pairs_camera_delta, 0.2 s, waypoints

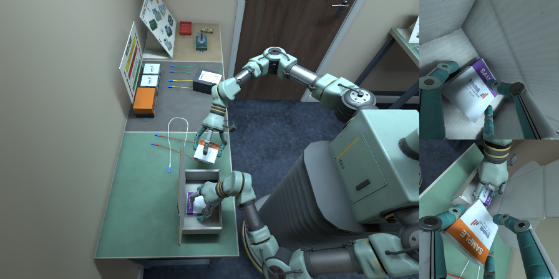R -13 45 887, -28 96 9, -90 -23 -37, 70, tips 0 -57 148, 14 8 147, -47 29 148. L -64 245 895, -70 40 59, -71 -37 -59, 78, tips 0 4 145, 60 -34 147, -58 -35 148. Base. Camera 1774, 4 -55 -83

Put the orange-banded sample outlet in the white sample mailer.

R: position x=+0 y=+0 z=+0 rotation rx=+0.1 ry=+0.0 rz=+0.0 grip=-15 thumb thumb_x=+0 thumb_y=+5 thumb_z=+0 index index_x=+0 index_y=+0 index_z=+0 middle middle_x=+5 middle_y=-6 middle_z=+0 | L: position x=+0 y=+1 z=-2 rotation rx=-0.5 ry=-0.1 rz=+0.0 grip=+1 thumb thumb_x=+0 thumb_y=+1 thumb_z=+0 index index_x=+1 index_y=+0 index_z=+0 middle middle_x=-2 middle_y=-1 middle_z=-1 | base forward=+0 left=+0 turn_left=+0.0
